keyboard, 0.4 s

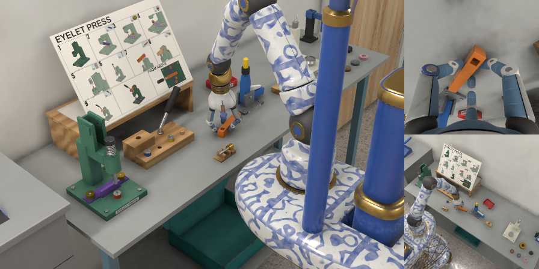R 49 1011 1535, 6 99 12, -88 0 47, 35, tips 0 -26 146, 22 12 146, -23 13 146. Base. Camera 1033, -1 56 83, 100 2 0

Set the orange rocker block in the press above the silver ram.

> f1 x7 thumb 0 -3 0 index -4 -3 0 middle 4 -2 0
